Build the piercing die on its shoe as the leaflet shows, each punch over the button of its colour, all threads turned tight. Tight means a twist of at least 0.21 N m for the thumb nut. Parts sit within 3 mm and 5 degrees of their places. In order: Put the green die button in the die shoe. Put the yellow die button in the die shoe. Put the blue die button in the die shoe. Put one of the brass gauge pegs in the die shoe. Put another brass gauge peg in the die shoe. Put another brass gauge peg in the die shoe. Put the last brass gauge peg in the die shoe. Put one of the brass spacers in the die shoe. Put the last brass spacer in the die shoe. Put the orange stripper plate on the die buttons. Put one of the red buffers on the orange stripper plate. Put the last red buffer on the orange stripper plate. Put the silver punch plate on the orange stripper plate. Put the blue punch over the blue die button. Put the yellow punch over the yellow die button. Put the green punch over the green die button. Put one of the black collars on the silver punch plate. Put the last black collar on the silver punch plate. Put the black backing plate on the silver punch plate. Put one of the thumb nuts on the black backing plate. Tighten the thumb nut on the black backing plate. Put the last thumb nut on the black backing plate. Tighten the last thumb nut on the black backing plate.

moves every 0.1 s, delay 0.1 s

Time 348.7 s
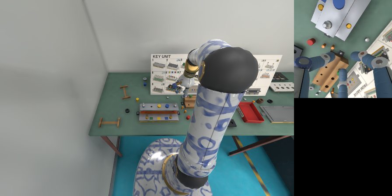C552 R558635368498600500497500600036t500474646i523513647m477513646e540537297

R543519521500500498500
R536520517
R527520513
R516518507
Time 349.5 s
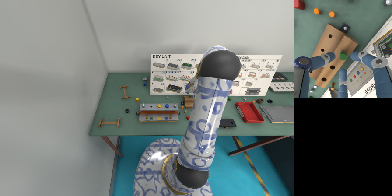C552 R580649378500600500497500600036t500474646i523513647m477513646e549548313

R500504500
R500508500t500502500i496498499m502499500
R500510500t500504500m504498500
R500510500m504498500
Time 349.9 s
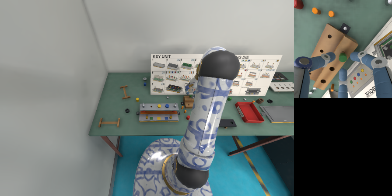C552 R580651378500600500497500600034t500475646i521512647m478513646e549548314

R500508500t500501500i497499499m502499499
R500505500t500504498i492496497m506496497
R500502500t500500501i499500500m501499500
Rt500503499i497498499m505497499
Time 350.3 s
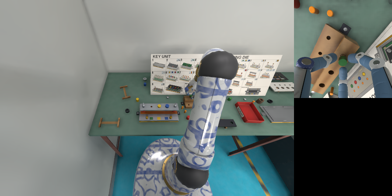C552 R580654378500600500497500600023t500479645i515509645m483510645e550549315

Rt500499501i502501502m498501502
Rt500504500i499499501m502499501
Rt500503501i498499501m502499501
Rt500504500i497498500m503498500
Rt500504500i496498500m504498500
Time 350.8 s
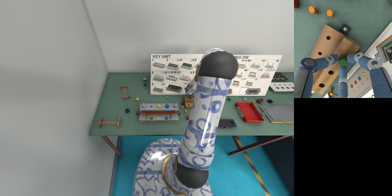C552 R580654378500600500497500600019t500482646i515509646m485509646e550549315

Rt500504500i496498500m504498500
Rt500499500i501500500m502499500
Rt500503498i495497497m505497497
Rt500508496i490494494m509494494
Rt500511495i486492492m513492492
